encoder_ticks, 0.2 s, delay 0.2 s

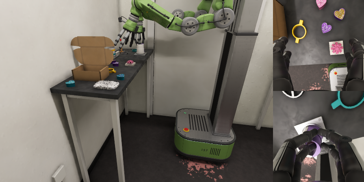R joints -2 11 71 21 136 130 -115, 592 -165 887, 0 5 -100, -32 -94 -4, 0, tips 18 -8 146, 18 6 146, -18 12 146, -18 -11 147. L joints 6 -12 77 56 140 119 -145, 599 252 950, 42 5 -91, -14 -98 -11, 126, tips 18 74 147, 18 -74 147, -18 -74 147, -18 74 147. Torso joints 666. Base. Camera 274 1233 1115, 22 -87 -43, -97 -24 -3
2022,2178,2860,2285,3593,3526,739,0,18,-8,146,18,6,146,-18,12,146,-18,-11,147,2114,1914,2927,2684,3636,3399,394,126,18,74,147,18,-74,147,-18,-74,147,-18,74,147,666,0,0,2048

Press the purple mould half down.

2022,2176,2861,2286,3593,3525,739,21,18,-19,147,18,18,147,-18,19,147,-18,-20,146,2114,1914,2927,2685,3635,3400,394,126,18,74,147,18,-74,147,-18,-74,147,-18,74,147,666,0,0,2048
